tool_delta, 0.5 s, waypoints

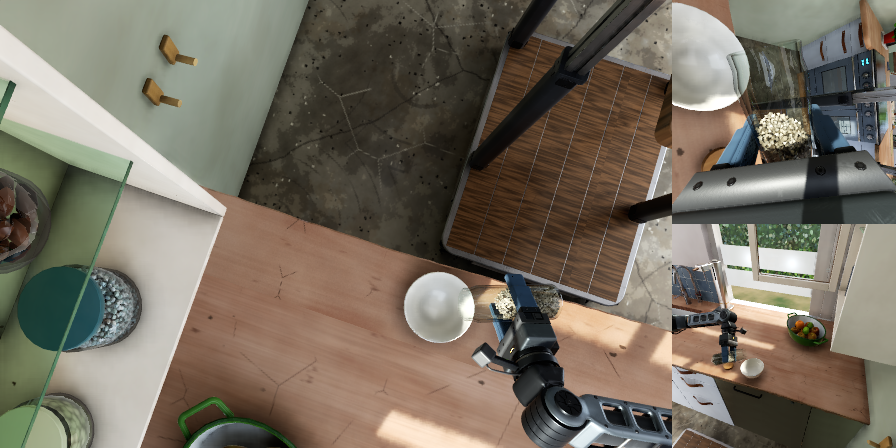R 276 1084 5, -11 64 76, 19 -74 64, 63. Camera 2129, -1 99 11, 100 1 0

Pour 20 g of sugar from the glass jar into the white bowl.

R502501501500501500491
